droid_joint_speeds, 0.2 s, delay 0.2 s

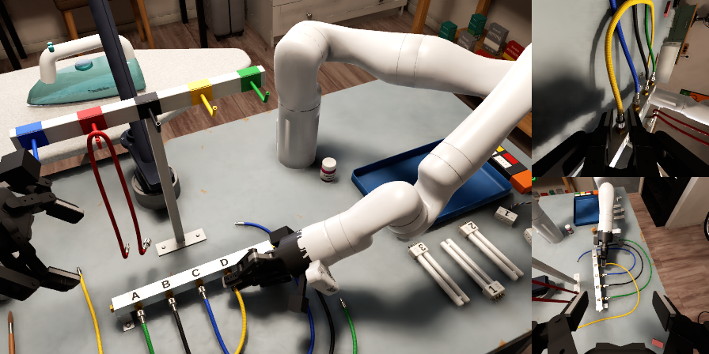R joints -8 -9 3 123 -45 68 101, 338 -177 344, 20 63 -75, 95 -31 -1, 85. L joints -32 81 -61 119 18 24 -6, 317 39 50, -35 -79 -51, -6 -53 85, 21. Camera 713 -136 779, -59 34 -73, 51 86 -1

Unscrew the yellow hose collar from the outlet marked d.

[0.00, 0.00, 0.00, 0.00, 0.00, 0.00, 0.00, 0.00, -0.01, 0.01, -0.01, 0.00, 0.01, 0.00, 0.01, 0.91]
